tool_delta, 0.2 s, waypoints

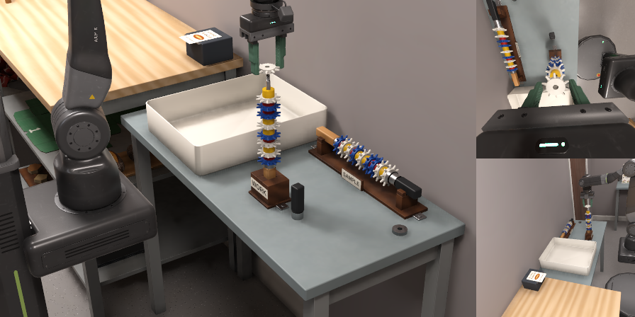R 43 636 1563, 0 100 0, -86 0 -51, 54. Base. Camera 979, -2 49 87, 100 4 0

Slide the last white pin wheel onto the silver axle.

R502501502500500500490 B500500500
